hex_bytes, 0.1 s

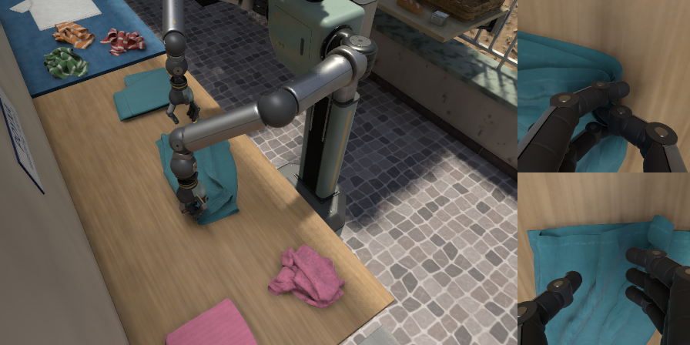R -304 961 1080, -5 100 -4, 83 7 55, 45, tips 0 -32 145, 23 31 146, 0 31 147, -23 30 147. L -222 1022 683, 0 100 0, -84 0 -55, 0, tips 0 1 140, 23 14 139, 0 -15 148, -23 10 140. Base. Camera 1898, -1 77 64, 100 1 0

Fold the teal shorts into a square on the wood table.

7FB7578157DE7FA801A43800800800800800800800800800800800800800800800800800800FFF800800800800800800800800800800800800800800800
